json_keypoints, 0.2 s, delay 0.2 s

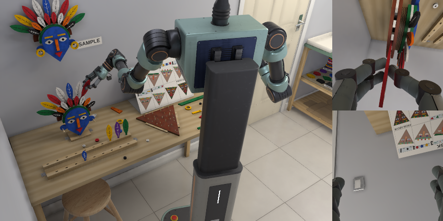R 527 -239 1225, 77 19 -60, -15 98 12, 126, tips 0 -75 146, 12 74 147, -12 74 147. L 512 551 1068, -19 77 -60, -94 -32 -11, 0, tips 0 7 145, 12 -8 146, -12 -9 146. Base. Camera -1028 451 1979, 79 -18 -58, -22 -98 1
{"right": {"points": [433.9, -261.5, 1297.5, 537.7, -310.3, 1216.4, 515.7, -166.9, 1233.6], "thumb": [0.0, -74.9, 145.6], "index": [11.5, 73.7, 146.7], "middle": [-11.5, 73.7, 146.7]}, "left": {"points": [535.0, 458.0, 1140.2, 502.4, 547.5, 1066.6, 521.1, 554.0, 1068.9], "thumb": [0.0, 6.6, 144.7], "index": [11.5, -7.6, 146.3], "middle": [-11.5, -9.4, 146.0]}, "base": [0.0, 0.0, 0.000]}

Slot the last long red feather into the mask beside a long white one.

{"right": {"points": [433.8, -261.4, 1297.6, 537.6, -310.2, 1216.5, 515.6, -166.8, 1233.7], "index": [11.5, 73.6, 146.8], "middle": [-11.5, 73.6, 146.8]}, "left": {"points": [531.6, 467.5, 1124.2, 498.9, 557.1, 1050.6, 517.7, 563.5, 1052.9], "thumb": [0.0, -12.5, 134.3], "index": [11.5, 8.8, 138.2], "middle": [-11.5, 5.9, 138.3]}}
